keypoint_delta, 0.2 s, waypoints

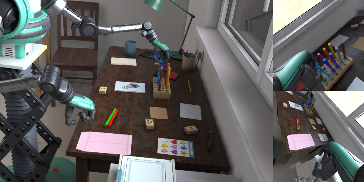R -144 580 888, 0 100 0, 80 0 60, 14, tips 18 26 107, 17 67 108, 7 44 74, -10 40 66, -21 39 60. L 187 633 1647, 2 99 -15, -95 7 31, 2, tips 18 -34 106, 18 -57 108, 6 -45 63, -10 -43 56, -22 -42 51. Base. Camera 780, 3 44 90, 100 -8 0

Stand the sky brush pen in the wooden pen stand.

R500500500496500498503500503t500500500i500500500m500500500l500500500 L500500500496500501504500499t500502500i500498500m500500500r500500500l500500500 B500500500
